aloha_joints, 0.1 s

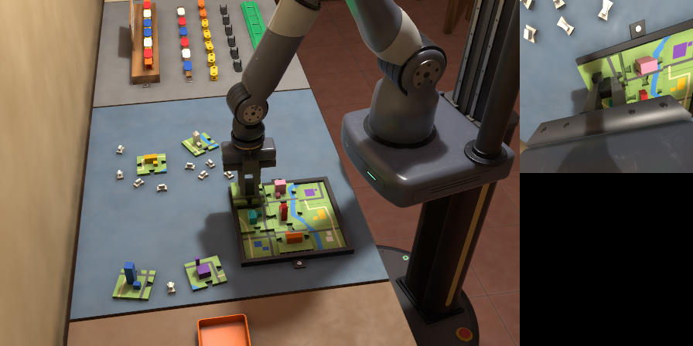R joints 1 43 108 0 29 101, 426 -7 899, 0 0 -100, -97 22 0, 19. Torso joints 589. Base. Camera 753 916 1768, -27 -71 -64, -93 36 -1
[0.023, 0.753, 1.876, 0.008, 0.511, 1.767, 0.17, 0.589, 0.000, 0.000, 0.000]

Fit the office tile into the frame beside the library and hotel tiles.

[0.016, 0.758, 1.897, 0.008, 0.486, 1.762, 0.00, 0.589, 0.000, 0.000, 0.000]
